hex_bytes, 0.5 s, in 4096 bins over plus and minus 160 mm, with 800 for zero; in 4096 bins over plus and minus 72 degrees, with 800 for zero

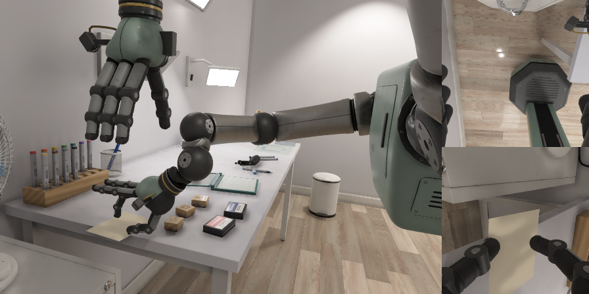R -207 327 686, -70 69 19, -67 -72 17, 30, tips 0 -25 145, 23 101 131, 0 22 147, -23 101 131. L -117 63 457, 0 100 0, 32 0 95, 126, tips 0 76 145, 23 -74 147, 0 -74 147, -23 -74 147. Camera 376, 1 19 98, 100 -6 0

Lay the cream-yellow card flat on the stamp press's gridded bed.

82D5FE9087287F5812CC780080080080080080080081680D800800800801803800800800800000800800800800800800800800800800800800
